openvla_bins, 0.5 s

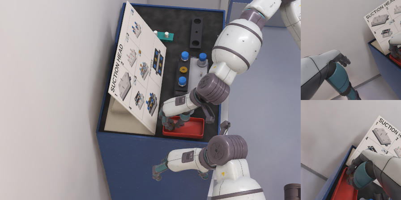R 87 88 1711, -1 54 84, -99 -11 5, 5, tips 22 45 153, 34 70 154, 9 70 154. L 98 231 1458, 2 55 84, 100 6 -6, 119, tips 22 14 152, 30 -130 154, 6 -130 154. Base. Camera 2489, -2 -55 -84

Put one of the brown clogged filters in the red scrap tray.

128 131 131 128 128 128 18 127 121 130 129 133 129 128 131 129 128 128 128 128 128 128 255 128 128 128 128 128 128 128 128 128 128 128 128
